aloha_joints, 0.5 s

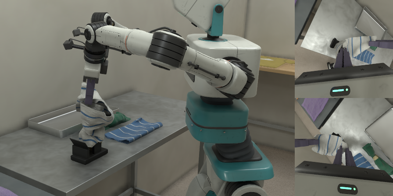R joints 91 36 -69 97 -83 89 61, 494 -79 1045, 13 37 -92, 5 -93 -37, 12. L joints 118 37 -105 97 -62 67 54, 493 75 1044, 12 -37 -92, -5 -93 37, 3. Torso joints 335. Base. Camera 406 1421 1446, -8 -96 -28, -100 7 3
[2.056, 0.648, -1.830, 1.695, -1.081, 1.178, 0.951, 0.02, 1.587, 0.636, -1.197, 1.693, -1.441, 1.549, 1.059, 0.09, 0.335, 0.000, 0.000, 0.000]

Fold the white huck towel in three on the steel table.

[2.057, 0.651, -1.830, 1.699, -1.082, 1.175, 0.952, 0.03, 1.588, 0.635, -1.197, 1.693, -1.441, 1.550, 1.061, 0.06, 0.335, 0.019, -0.004, -0.307]
